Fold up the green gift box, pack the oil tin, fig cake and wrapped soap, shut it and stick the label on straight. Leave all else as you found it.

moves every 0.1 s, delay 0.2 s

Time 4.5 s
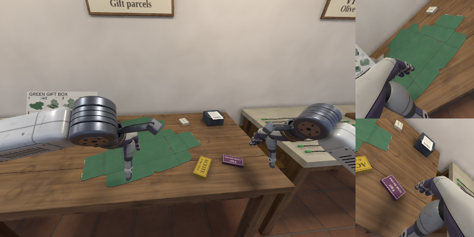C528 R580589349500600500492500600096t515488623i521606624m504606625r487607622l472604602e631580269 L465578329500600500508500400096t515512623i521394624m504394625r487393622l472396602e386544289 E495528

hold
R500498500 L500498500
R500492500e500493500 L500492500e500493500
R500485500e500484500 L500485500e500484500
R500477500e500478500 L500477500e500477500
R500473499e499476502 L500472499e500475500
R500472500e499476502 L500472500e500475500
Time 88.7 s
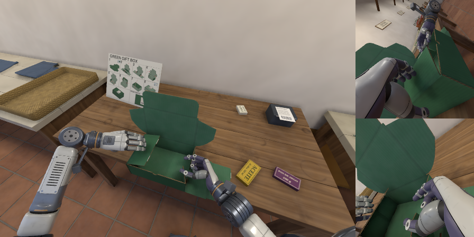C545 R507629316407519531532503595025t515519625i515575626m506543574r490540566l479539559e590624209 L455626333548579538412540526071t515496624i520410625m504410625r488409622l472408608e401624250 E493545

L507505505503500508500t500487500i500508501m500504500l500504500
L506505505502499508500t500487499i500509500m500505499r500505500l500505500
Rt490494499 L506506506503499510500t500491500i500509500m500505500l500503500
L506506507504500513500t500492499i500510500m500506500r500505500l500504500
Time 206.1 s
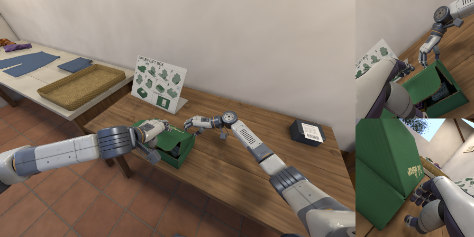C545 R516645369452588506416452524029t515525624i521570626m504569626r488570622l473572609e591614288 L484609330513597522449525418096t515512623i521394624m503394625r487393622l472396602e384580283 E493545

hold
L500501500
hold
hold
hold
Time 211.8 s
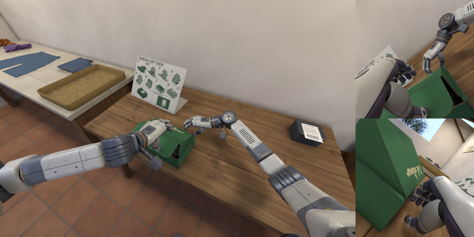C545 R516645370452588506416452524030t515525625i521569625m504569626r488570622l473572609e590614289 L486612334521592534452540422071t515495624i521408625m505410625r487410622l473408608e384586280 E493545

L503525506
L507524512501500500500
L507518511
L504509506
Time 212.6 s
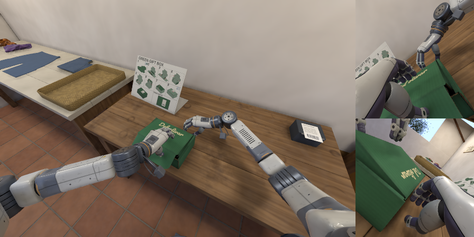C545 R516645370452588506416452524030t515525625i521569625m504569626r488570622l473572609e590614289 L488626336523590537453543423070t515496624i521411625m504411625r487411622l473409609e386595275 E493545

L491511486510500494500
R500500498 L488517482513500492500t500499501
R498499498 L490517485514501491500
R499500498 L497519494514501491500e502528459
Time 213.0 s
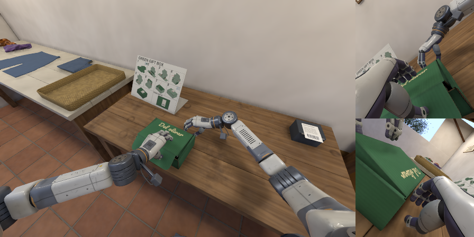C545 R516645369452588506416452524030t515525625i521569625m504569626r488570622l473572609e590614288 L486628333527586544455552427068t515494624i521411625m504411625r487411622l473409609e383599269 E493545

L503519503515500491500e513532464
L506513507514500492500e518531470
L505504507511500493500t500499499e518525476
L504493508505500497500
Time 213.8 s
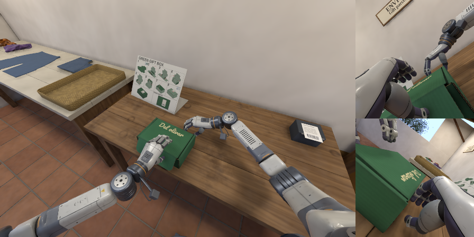C545 R516645369452588506416452525029t515525625i521569625m504569626r488570622l473572609e590614288 L487630336538569562464572441070t515497624i521411625m504411625r487411622l473409609e386611253 E493545

L507478511485500509500
L508481512486500509500
L507486510488500508500t500498501
L506490509490500506500
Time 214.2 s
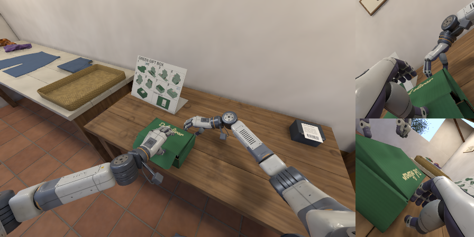C545 R516645369452588506416452525029t515525625i521569625m504569626r488570622l473572609e591614288 L489623339530581549457558431068t515495624i521411625m504411625r487411622l473409609e385601267 E493545

L505490508491500505500
L503494505494500503500t500499500
hold
Lt501500500
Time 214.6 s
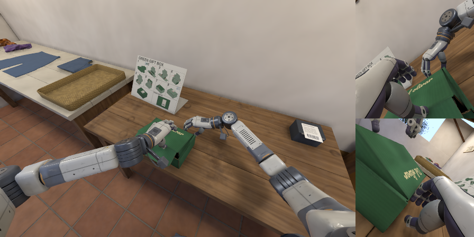C545 R516645369452588506416452525029t515525625i521569625m504569626r488570622l473572609e590614288 L491618342523590537452544424067t515493625i521411625m504411625r487411622l473409609e388591281 E493545

Lt501501500
Ri501500501
L499498498499500500500t500505500i500498500m500497500r500497500l500498499
L497493495498500501500e497489504
L495485493497499502500t500508499i500495500m500495500r500495500l500495498
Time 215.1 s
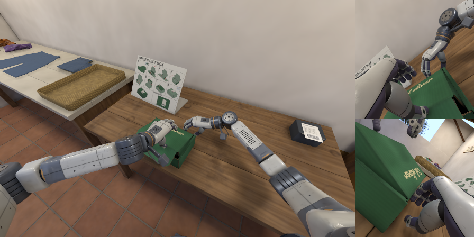C545 R516645369452588506416452525030t515525625i521570626m504569626r488570622l473572609e590614288 L491618342523590537452543423067t515494625i521411625m504411625r487411622l473409609e388591281 E493545

L493478490496499503500
R500500500i500500499 L493474488495500503500t500506500i500494500m500494500r500495500l499493497
L492473487494500504500t500503500
Ri500500499 L491481486494500504500t500504500i500495500m500494500r500494499l499495498
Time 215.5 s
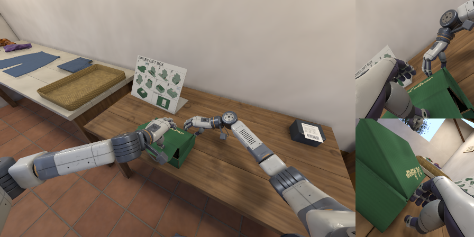C545 R516645369452588506416452525029t515525625i522569626m504569626r488570622l473572609e590614288 L489613339520592534452539421079t515501624i521406625m504407625r487406622l473406607e387586283 E493545

L491492485493500504500
L492505486494501504500t500505500i500496500m501495500r500494500l499494497
L494514491495500503500i500497500l500496498
L497517496496500503500t500505499i500495499m500494500r500495500l500495497
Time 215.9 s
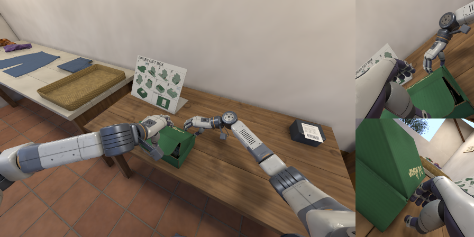C545 R516645369452588506416452524029t515525625i521569625m504569626r488570622l473572609e590614288 L485606332515596525450529418091t515506624i521400625m503400625r487399621l472401605e384578284 E493545

L500515501496500502500m500496500
Ri499501501 L502509503
L502505502
hold
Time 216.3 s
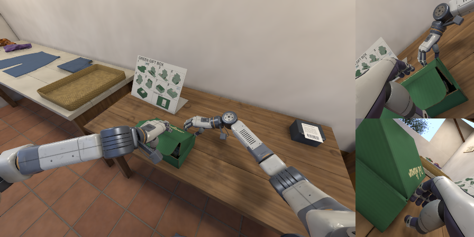C545 R516645369452588506416452524029t515525625i521569625m504569626r488570622l473572609e590614288 L484612331512597519449523417096t515512623i521394624m504394625r487394621l473398603e385580284 E493545

hold
L500500500
L500501501499500500500
R500500501 L502506504497500502500
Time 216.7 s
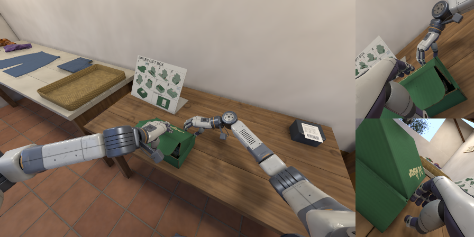C545 R516645369452588506416452524030t515525625i520570626m504569626r488570622l473572609e590614288 L485613331512597519449522417096t515512623i521394624m504394625r487394621l473398603e385580284 E493545

R500500502 L504511508496500503500e508498509
L505513509500500500500e506503504
L504512508505500497500
L504512506509501494500
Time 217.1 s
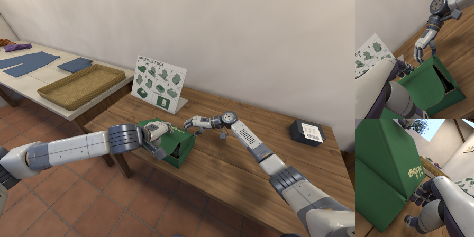C545 R516645369452588506416452524030t515525625i520570626m504569626r488570622l473572609e590614288 L486616334510598516449519416096t515512623i521394624m504394625r487394621l473398603e387580286 E493545

L504511506510500494500
L505512508509500494500
Ri501500500 L506512510508500495500
L507511513507500496500t500497501
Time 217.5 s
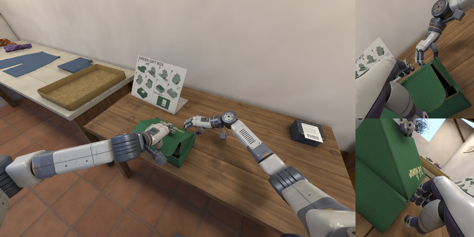C545 R516645369452588506416452524030t515525625i520569626m504569626r488570622l473572609e590614289 L488620336516595526450531419096t515514622i521394624m504394625r487394621l473398603e387585283 E493545

Ri501500499 L508510514505500498500t500495502i500501500r500504500l499500500
L509510516500500500500t500495502r501500500l499498499
L510510517496500502500m500501500r500503500l499500500
L511510518494500504500t499494502m500502500r500499500l500498499
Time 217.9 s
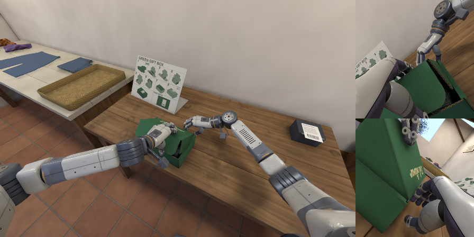C545 R516645370452588506416452525029t515525625i521569625m504569626r488570622l473572609e590614289 L491624341520592534451539422096t516515622i521395624m504394625r487396621l472399604e388591281 E493545

L510508516494500504500t499494502i500500501
L507505511496500503500t499493502m500501500
Ri501501501 L503502505498500501500
Lt499494502
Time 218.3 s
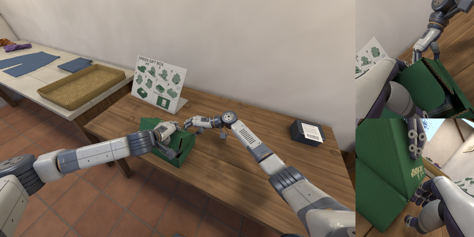C545 R516645369452588506416452525029t515525625i521569625m504569626r488570622l473572609e590614289 L494628347516595526450531419096t515513623i521395624m504396625r487395621l472397603e394590287 E493545

hold
hold
Ri501500500
hold
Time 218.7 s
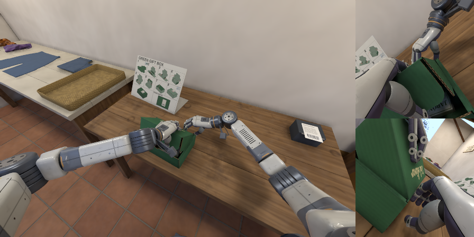C545 R516645369452588506416452525030t515525625i521569626m504569626r488570622l473572609e590614289 L495628347516595525450530419096t515510624i521397625m504396625r487395621l472397603e395590288 E493545

Lt499495501m500501500r500502500l500501500
L501501500499499501500t500494501i500501500r500506500l500504502
L502501501497499502500t500491502i500503501m500502500
L503501501496499502500i500503501
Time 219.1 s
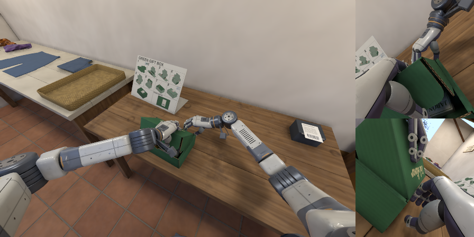C545 R516645369452588506416452525029t515525625i521569626m504569626r488570622l473572609e590614289 L495628347515596525450529419096t515509624i521397625m504396625r487397621l472398604e396590289 E493545

L502501501496499502500t501493502i500503501m500502500e505492508
L500501499497500502500m500502501r500502501l500501501
L499499497
L498498496
